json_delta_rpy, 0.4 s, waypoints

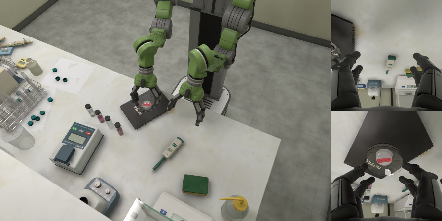R 603 -35 65, 37 11 -92, -28 96 0, 75, tips 18 -49 146, 18 42 146, -18 37 146, -18 -37 146. L 595 155 96, 41 -3 -91, 9 100 0, 120, tips 18 68 147, 18 -68 147, -18 -68 147, -18 68 147. Camera 1068 369 932, -45 -30 -84, -48 88 -5

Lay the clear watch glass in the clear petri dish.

{"right": {"position": {"x": 0.4, "y": 0.3, "z": -0.6}, "rotation": {"roll": 0.0, "pitch": -0.1, "yaw": 0.2}, "thumb": {"thumb_x": 0.0, "thumb_y": -0.3, "thumb_z": 0.0}, "index": {"index_x": 0.0, "index_y": 0.3, "index_z": 0.2}, "middle": {"middle_x": 0.0, "middle_y": 0.6, "middle_z": 0.0}, "ring": {"ring_x": 0.0, "ring_y": -0.9, "ring_z": 0.0}}, "left": {"position": {"x": 0.0, "y": 0.2, "z": -0.1}, "grip": 0.96, "thumb": {"thumb_x": 0.0, "thumb_y": 0.9, "thumb_z": 0.2}, "index": {"index_x": 0.0, "index_y": -0.2, "index_z": 0.0}, "middle": {"middle_x": 0.0, "middle_y": 0.1, "middle_z": 0.1}, "ring": {"ring_x": 0.0, "ring_y": 0.0, "ring_z": 0.1}}}
